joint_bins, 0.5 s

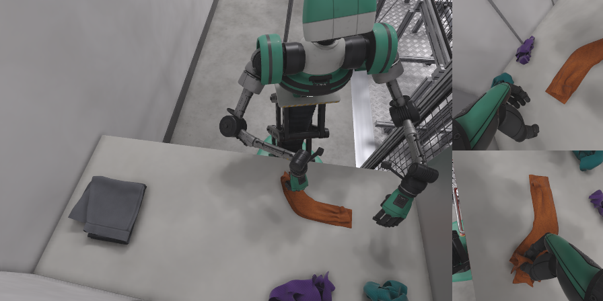R joints 37 33 -46 108 47 -100 23, 385 -119 889, -47 -23 -85, 75 40 -52, 0, tips 16 39 125, 20 53 126, 6 53 125, -12 47 122, -28 49 109. L joints 40 29 -26 88 51 -75 -16, 572 173 943, -1 1 -100, -77 63 1, 50, tips 15 -14 124, 21 -79 125, 4 -79 125, -13 -79 121, -28 -81 109. Torso joints 323. Base. Camera 818 -356 1950, -49 -4 -87, 5 100 -8

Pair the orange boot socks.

167 100 102 64 152 101 127 0 128 128 128 128 128 128 128 128 128 128 128 128 128 128 128 128 128 128 128 128 128 128 133 128 128 128 128 128 128 128 128 128 128 128 128 128 128 128 128 128 128 128
